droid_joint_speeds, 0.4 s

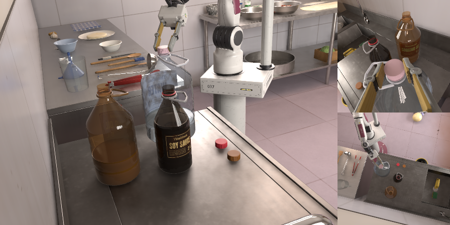R joints 20 -5 127 -97 -21 -97, 543 -86 355, 84 8 -54, 9 -100 0, 42. Camera 1620 459 674, -80 -41 -44, -42 91 -8

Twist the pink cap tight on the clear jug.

[-0.56, -0.03, 0.04, 0.26, 1.06, 0.43, 0.80]
